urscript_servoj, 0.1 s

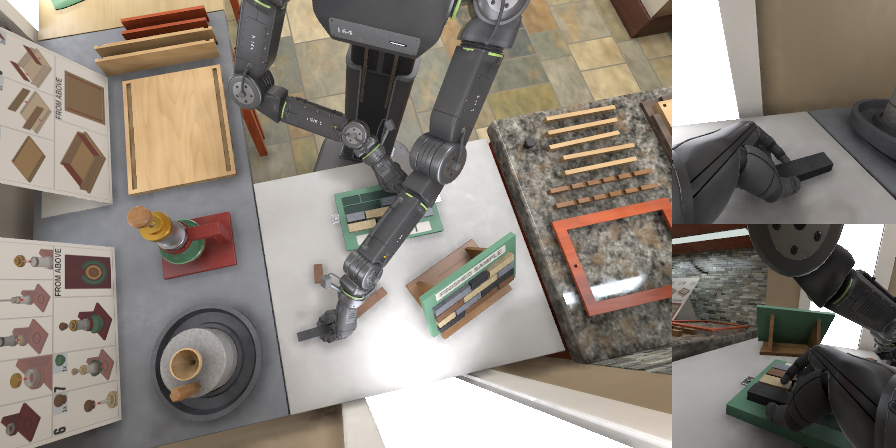R joints 26 19 -88 105 -24 -29 97, 298 177 31, -8 70 -71, 83 44 35, 17, tips 14 20 103, 12 62 105, 6 36 58, -9 35 50, -19 34 46. L joints 47 2 -41 36 3 -24 88, 728 61 15, 38 -55 -74, -85 -53 -4, 9, tips 13 -24 104, 13 -54 106, 5 -37 59, -8 -34 53, -17 -33 48. Torso joints 845. Base. Camera 718 96 938, -27 -8 -96, -29 96 0
servoj([0.4591, 0.3372, -1.5343, 1.8295, -0.4184, -0.5147, 1.6974]) # right
rq_move(203) # right
set_thumb([0.014, 0.020, 0.103]) # right
set_index([0.012, 0.062, 0.105]) # right
set_middle([0.006, 0.036, 0.058]) # right
set_ring([-0.009, 0.035, 0.050]) # right
set_little([-0.019, 0.034, 0.046]) # right
servoj([0.8146, 0.0355, -0.7128, 0.6306, 0.0513, -0.4183, 1.5292]) # left
rq_move(226) # left
set_thumb([0.013, -0.024, 0.104]) # left
set_index([0.013, -0.054, 0.106]) # left
set_middle([0.005, -0.037, 0.059]) # left
set_ring([-0.008, -0.034, 0.053]) # left
set_little([-0.017, -0.033, 0.048]) # left
set_torso([0.845])
set_base([0.000, 0.000, 0.0000])

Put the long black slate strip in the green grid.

servoj([0.4601, 0.3378, -1.5352, 1.8326, -0.4171, -0.5175, 1.6960]) # right
rq_move(173) # right
set_thumb([0.011, 0.010, 0.104]) # right
set_index([0.012, 0.062, 0.106]) # right
set_middle([0.006, 0.037, 0.062]) # right
set_ring([-0.009, 0.035, 0.053]) # right
set_little([-0.019, 0.034, 0.049]) # right
rq_move(255) # left
set_thumb([0.014, -0.030, 0.103]) # left
set_index([0.014, -0.048, 0.104]) # left
set_middle([0.005, -0.037, 0.057]) # left
set_ring([-0.008, -0.034, 0.051]) # left
set_little([-0.018, -0.033, 0.046]) # left
set_base([0.000, 0.000, -0.0001])
